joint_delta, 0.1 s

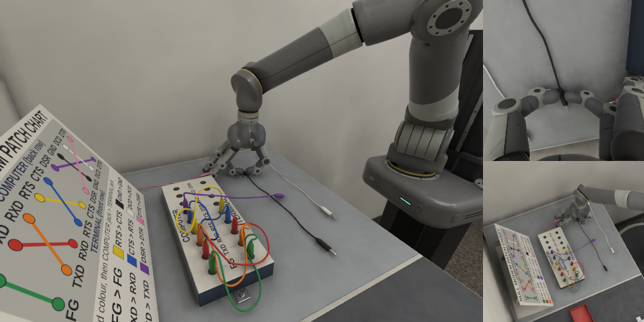R joints -31 34 -61 106 17 68 -56, 564 -146 826, 5 -1 -100, 99 -12 5, 7, tips 0 -18 157, 30 114 166, 0 12 159, -30 115 165. Torso joints 571. Base. Camera 766 480 1213, -26 -85 -46, -96 29 1

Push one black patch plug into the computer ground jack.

R500501501500501499500493t500502499i500503497m500496498r500496503 B500500500
